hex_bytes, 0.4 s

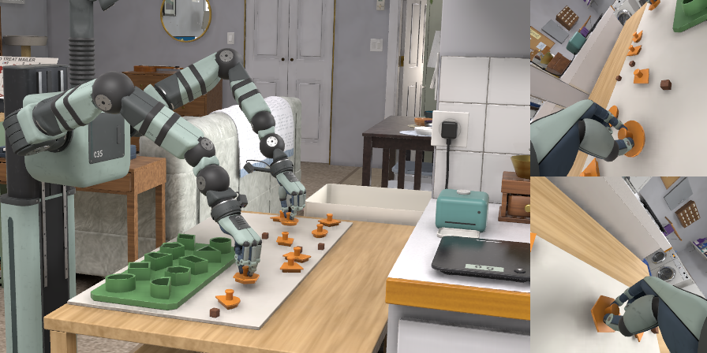R -29 497 1605, 0 100 0, 69 0 -72, 3, tips 12 27 104, 14 48 105, 6 37 60, -8 34 53. L 77 494 2099, 0 100 0, -63 0 77, 4, tips 12 -26 104, 14 -47 105, 5 -37 60, -9 -34 54. Base. Camera 1305, 0 18 98, 100 -2 0

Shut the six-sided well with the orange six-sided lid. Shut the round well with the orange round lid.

6746BA6AC7E580D748FFF8008008008017F38038008027D98008017EBC8C6A2618811808824FFF8008008007FF80F7F98007FE7D98008007E1800800800
